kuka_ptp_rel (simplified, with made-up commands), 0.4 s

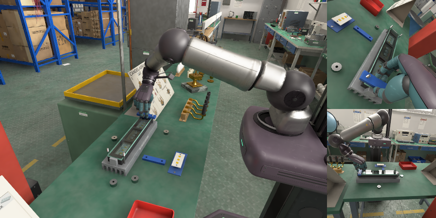R joints -1 75 -56 70 -98 -98 29, 554 -145 903, 0 2 -100, 1 100 2, 17, tips 15 29 125, 25 61 127, 6 62 125, -10 40 62, -21 40 56. Torso joints 751. Base. Camera 258 587 1376, 24 -84 -49, -95 -30 4

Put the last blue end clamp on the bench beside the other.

PTP_REL {A1 -0.37, A2 -2.25, A3 -0.98, A4 0.48, A5 -1.15, A6 -1.53, A7 0.84}
GRIP(2.4)
SET_ring({ring_x 0.1, ring_y -0.1, ring_z -3.3})
SET_little({little_x -0.2, little_y -0.3, little_z -3.1})
